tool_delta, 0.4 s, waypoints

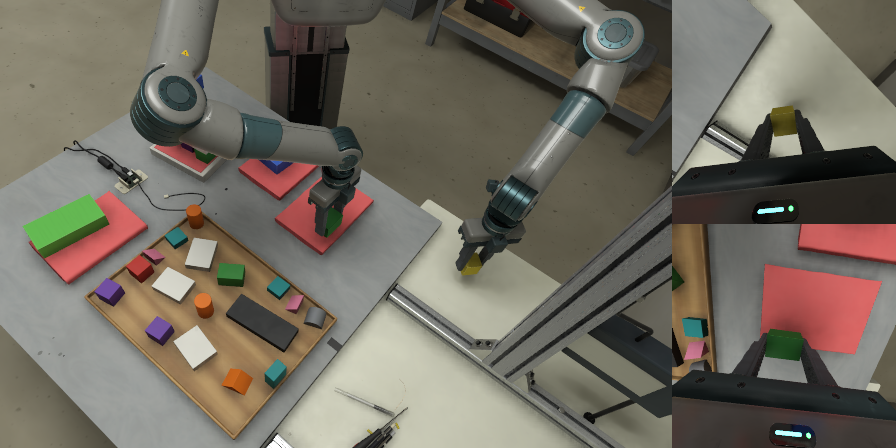R 86 944 651, 0 100 0, 63 0 78, 57. L 429 949 558, 0 100 0, 99 0 16, 38. Base. Camera 1015, 9 82 56, 99 -11 0

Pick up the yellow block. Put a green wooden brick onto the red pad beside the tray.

R496511507500499500490 L500499500500500500462 B500500500
